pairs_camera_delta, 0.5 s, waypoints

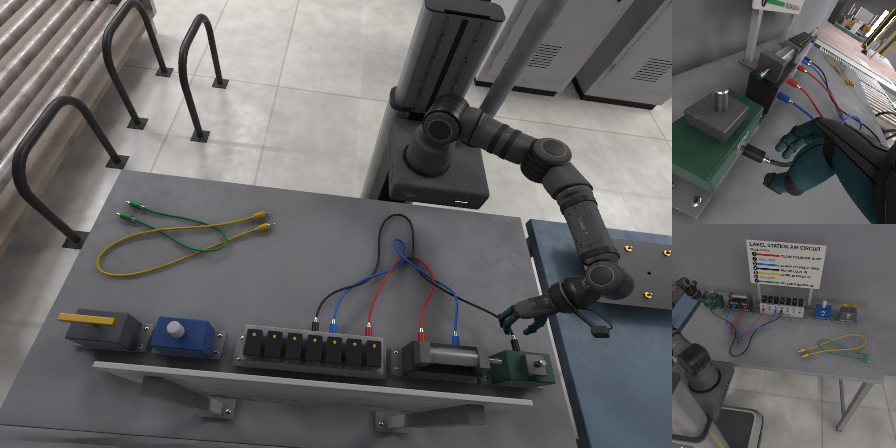R 416 243 797, -1 75 66, -98 -13 13, 30, tips 12 18 105, 20 60 105, 5 60 105. Base. Camera 825, 11 -51 -85

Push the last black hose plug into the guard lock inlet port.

position x=-2 y=+9 z=-1 rotation rx=+1.3 ry=-1.0 rz=-1.7 grip=-6 thumb thumb_x=+0 thumb_y=+3 thumb_z=+0 index index_x=+0 index_y=-1 index_z=+1 middle middle_x=+0 middle_y=-2 middle_z=+0 | base forward=+0 left=+0 turn_left=+0.0
